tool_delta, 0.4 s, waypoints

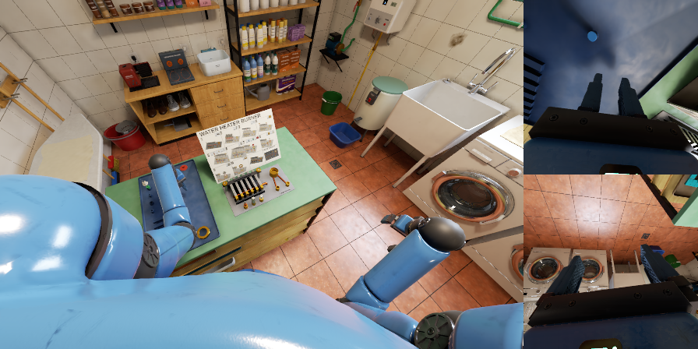R 481 611 185, 30 90 31, -70 -1 71, 94. L -408 774 435, 1 100 0, 66 0 75, 29. Base. Camera 1718, 0 82 57, 100 0 0

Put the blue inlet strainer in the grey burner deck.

R500500500 L558461504500501482500 B500500500
